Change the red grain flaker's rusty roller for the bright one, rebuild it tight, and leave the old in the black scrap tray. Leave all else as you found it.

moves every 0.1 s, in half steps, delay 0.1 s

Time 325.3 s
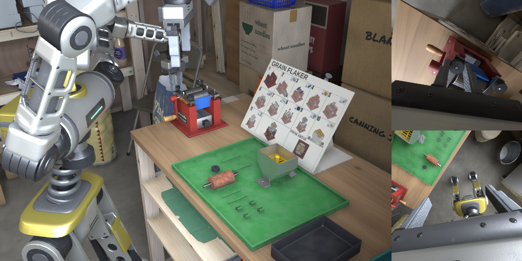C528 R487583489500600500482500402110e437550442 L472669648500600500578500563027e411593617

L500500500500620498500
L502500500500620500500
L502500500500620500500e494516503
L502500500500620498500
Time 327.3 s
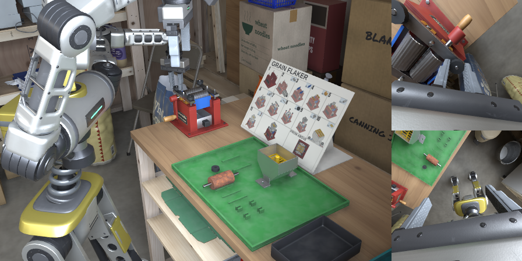C528 R487583489500600500482500402110e437550442 L472669648500600500417500556027e407605619

L500500498498548500500
hold
hold
hold
L502500498500500500510
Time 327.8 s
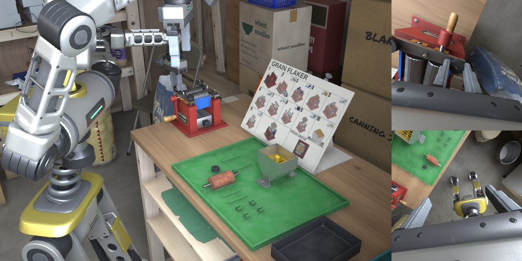C528 R487583489500600500482500402110e437550442 L472669648500600500440500580027e407606619

hold
hold
hold
L498500502500474500500
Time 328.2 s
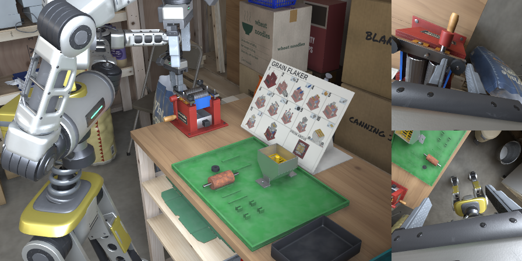C528 R487583489500600500482500402110e436550442 L472669648500600500440500580037e407606619

L498500500500430500500
L500500500500400500500
L500500500500390500500e502496500
L500500500500390500500
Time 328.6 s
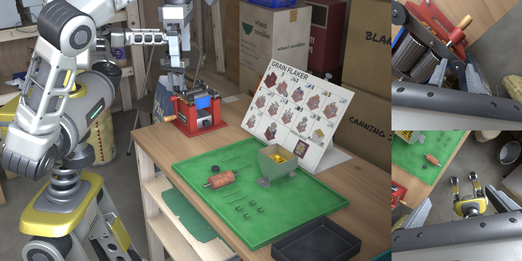C528 R487583489500600500482500402110e436550442 L472669648500600500408500538037e407605619

L500500500500390500500
L500500500500388500500e502494500
L500500500500388500500
L500500500500388500500
